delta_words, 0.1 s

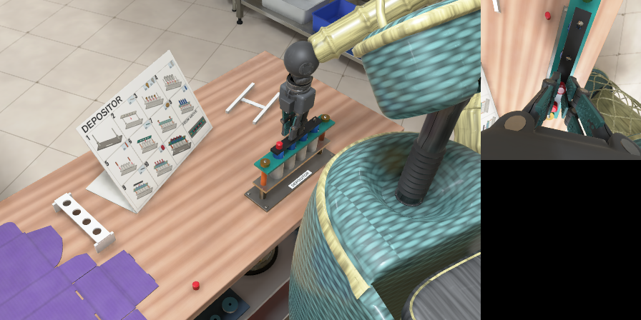R 160 894 981, 0 100 1, 71 0 -71, 13. Base. Camera 1106, 1 72 69, 100 -2 0

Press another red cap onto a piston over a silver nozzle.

R down 8 tipaway 0 close 13 B500500500
